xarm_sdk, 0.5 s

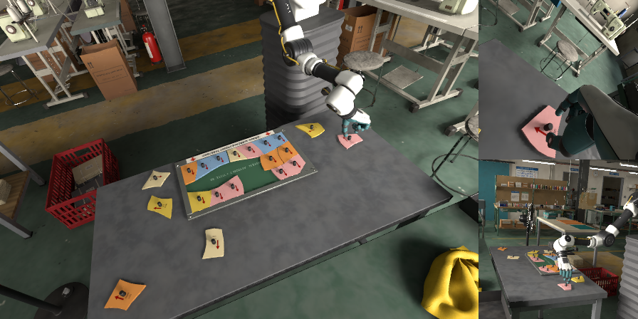R 530 -182 44, 0 0 -100, 18 98 0, 19, tips 15 23 124, 15 71 125, 6 44 74, -10 40 66, -22 39 60. Base. Camera 1005 -873 737, -64 26 -72, 49 86 -13
arm.set_servo_cartesian([529.9, -182.2, 44.3, -179.9, 0.0, 169.9])
arm.set_gripper_position(166)
arm.move_thumb(15.1, 23.5, 124.0)
arm.move_index(15.4, 70.9, 125.3)
arm.move_middle(6.3, 43.6, 74.1)
arm.move_ring(-9.8, 39.9, 66.1)
arm.move_little(-21.5, 38.9, 59.6)
base.move(0.0, 0.0, 0.0)

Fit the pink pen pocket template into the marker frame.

arm.set_servo_cartesian([529.8, -182.8, 27.8, -179.9, -0.1, 169.9])
arm.set_gripper_position(109)
arm.move_thumb(15.1, 27.5, 124.0)
arm.move_index(15.4, 65.2, 125.3)
arm.move_middle(6.3, 43.7, 74.3)
arm.move_ring(-9.8, 40.5, 65.3)
arm.move_little(-21.4, 38.9, 59.6)
base.move(-0.1, 0.0, 0.0)
